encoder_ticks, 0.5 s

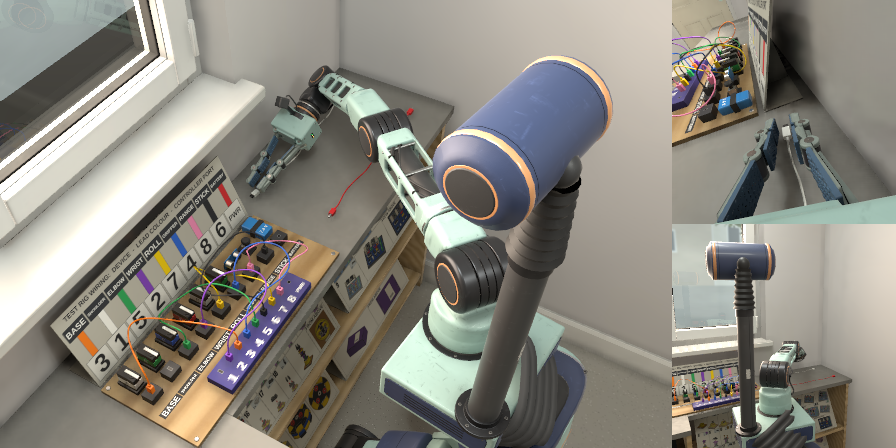R joints 32 83 -3 31 56 106 53, 620 -119 32, 1 91 -42, 100 -2 0, 19. Torso joints 217. Base. Camera -216 727 1187, 40 -54 -74, -81 -59 0
2409,2993,2017,2404,2683,3251,2655,19,217,0,0,2048

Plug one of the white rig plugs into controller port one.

2408,3013,2018,2387,2682,3247,2654,19,217,0,0,2048
